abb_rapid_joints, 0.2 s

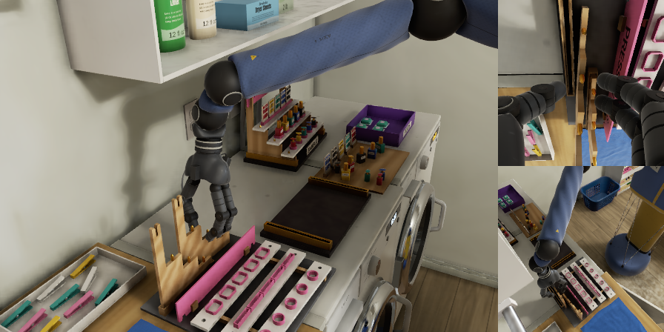R joints 99 -3 -129 46 -51 43 -25, 1013 114 99, -3 25 -97, -100 4 4, 37, tips 0 -30 176, 15 29 178, -15 29 178. Torso joints 737. Camera 431 815 720, 48 -75 -46, -85 -53 -4
MoveAbsJ [99.4,-3.0,-129.2,46.2,-50.9,42.7,-25.0], vmax, fine, tool0;
g_MoveTo 36.9;
Set_thumb [0.0,-30.1,176.3];
Set_index [15.2,29.2,178.1];
Set_middle [-15.2,29.2,178.1];
Set_torso [737.3];

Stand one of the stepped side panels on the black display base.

MoveAbsJ [99.0,-3.0,-129.2,46.1,-50.8,42.5,-25.0], vmax, fine, tool0;
g_MoveTo 28.1;
Set_thumb [0.0,-26.1,176.3];
Set_index [15.2,24.2,178.1];
Set_middle [-15.2,24.2,178.1];
